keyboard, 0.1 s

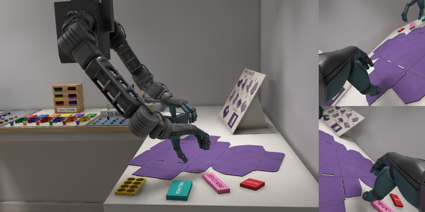R 94 350 1124, 38 90 21, 79 -44 43, 59, tips 15 10 124, 21 83 125, 4 84 125, -12 85 122. L 97 352 1565, 32 90 -30, -66 44 61, 59, tips 15 -10 124, 21 -84 125, 4 -84 125, -12 -85 122. Base. Camera 422, -1 17 99, 100 5 0

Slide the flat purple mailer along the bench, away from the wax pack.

R> d1 f7 L> a1 f7
